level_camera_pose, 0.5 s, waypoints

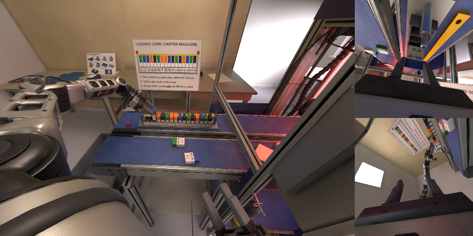R 90 318 111, -41 -26 88, -47 88 4, 57. L -140 378 552, 70 71 -4, 5 0 100, 43. Base. Head 36 38. Camera 1372, 0 61 79, 100 0 0
R522579278459474588453588504057 L465595388570571496505500600043 B500500500 E500500

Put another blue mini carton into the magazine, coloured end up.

R523579278459475588454589504057 L465603388570571497505500600038 B499500500
